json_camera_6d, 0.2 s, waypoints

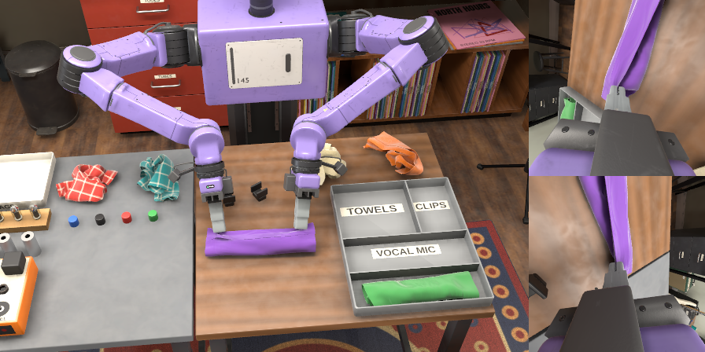R -106 118 1455, 14 97 20, 1 20 -98, 1. L 85 110 1440, -8 98 19, -15 -20 97, 2. Base. Camera 1177, -2 -69 -72
{"right": {"position": [-0.106, 0.118, 1.455], "rotation": [0.991, -0.134, -0.022, 0.006, 0.204, -0.979], "gripper": 0.001}, "left": {"position": [0.085, 0.110, 1.440], "rotation": [-0.985, -0.048, -0.163, -0.150, -0.203, 0.968], "gripper": 0.002}, "base": [0.000, 0.000, 0.000]}

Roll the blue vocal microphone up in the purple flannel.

{"right": {"position": [-0.107, 0.116, 1.465], "rotation": [0.990, -0.138, -0.021, 0.002, 0.160, -0.987], "gripper": 0.003}, "left": {"position": [0.084, 0.107, 1.448], "rotation": [-0.986, -0.046, -0.162, -0.153, -0.158, 0.976], "gripper": 0.003}, "base": [0.000, 0.000, 0.000]}
